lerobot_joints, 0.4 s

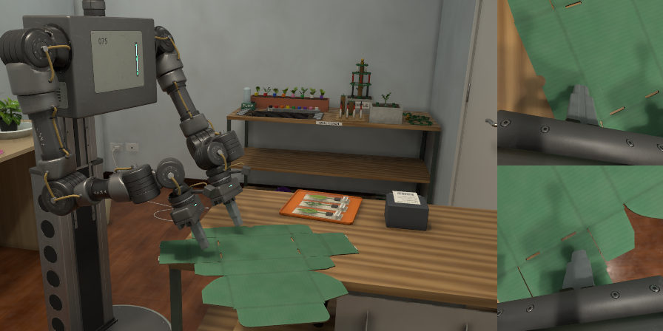R joints 5 -3 -9 105 -29 -86 19, 494 -127 802, 39 13 -91, 33 -94 0, 0. L joints 25 4 -39 92 -67 -87 107, 502 47 802, 44 0 -90, 1 -100 0, 0. Torso joints 802. Base. Camera 1112 -1115 1350, -43 86 -28, 89 45 2
{"right_j1.pos": 4.8, "right_j2.pos": -3.2, "right_j3.pos": -8.8, "right_j4.pos": 105.3, "right_j5.pos": -29.4, "right_j6.pos": -86.3, "right_j7.pos": 19.0, "right_grip.pos": 0, "left_j1.pos": 25.2, "left_j2.pos": 4.1, "left_j3.pos": -39.4, "left_j4.pos": 92.1, "left_j5.pos": -67.4, "left_j6.pos": -87.2, "left_j7.pos": 107.3, "left_grip.pos": 0, "t1.pos": 801.8, "forward.pos": 0.0, "left.pos": 0.0, "turn_left.pos": 0.0}

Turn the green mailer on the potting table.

{"right_j1.pos": 13.4, "right_j2.pos": -2.2, "right_j3.pos": -16.6, "right_j4.pos": 95.6, "right_j5.pos": -25.4, "right_j6.pos": -84.6, "right_j7.pos": 23.5, "right_grip.pos": 0, "left_j1.pos": 38.0, "left_j2.pos": 8.9, "left_j3.pos": -46.3, "left_j4.pos": 78.0, "left_j5.pos": -56.4, "left_j6.pos": -72.5, "left_j7.pos": 101.1, "left_grip.pos": 0, "t1.pos": 802.4, "forward.pos": 0.0, "left.pos": 0.0, "turn_left.pos": 0.0}
